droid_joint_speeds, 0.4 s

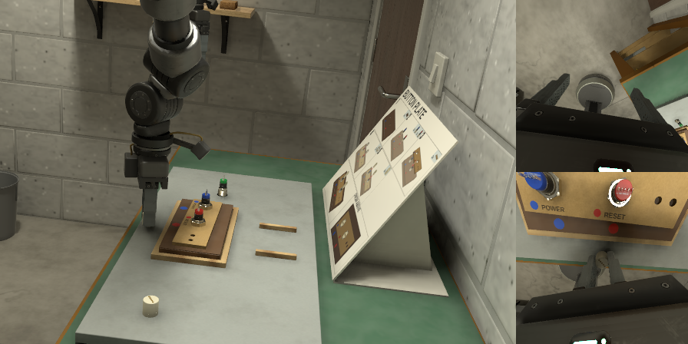R joints 35 80 -93 117 -38 -30 138, 219 -478 41, 0 0 -100, -44 -90 0, 21. L joints 63 -14 6 30 -74 -102 83, 651 53 220, 0 0 -100, 0 -100 0, 110. Torso joints 943. Base. Camera -313 -1330 498, 64 69 -34, 76 -64 11

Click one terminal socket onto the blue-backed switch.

[0.25, 0.21, 0.22, 0.32, -0.52, 0.11, 0.17, 1.00, 0.00, 0.00, -0.02, -0.01, 0.03, 0.02, -0.02, 0.00, 0.000, 0.000, 0.000, 0.000]
